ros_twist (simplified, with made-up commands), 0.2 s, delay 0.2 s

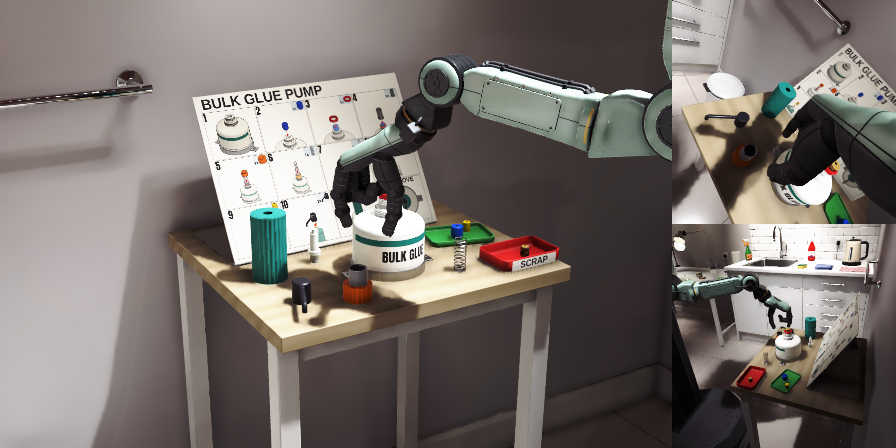R 493 193 116, 0 0 -100, 90 43 0, 35, tips 20 20 149, 20 94 150, 8 53 90, -14 49 79. Camera -647 963 607, 80 -50 -34, -53 -85 -1

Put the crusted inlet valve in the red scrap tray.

twist: {linear: {x: 0.025, y: -0.036, z: 0.029}, angular: {x: 0.02, y: -0.02, z: 0.04}}
gripper: {position: 0.018}
thumb: {thumb_x: 0.000, thumb_y: 0.012, thumb_z: 0.000}
index: {index_x: 0.000, index_y: 0.000, index_z: 0.000}
middle: {middle_x: 0.000, middle_y: 0.000, middle_z: 0.000}
ring: {ring_x: 0.000, ring_y: 0.000, ring_z: 0.000}
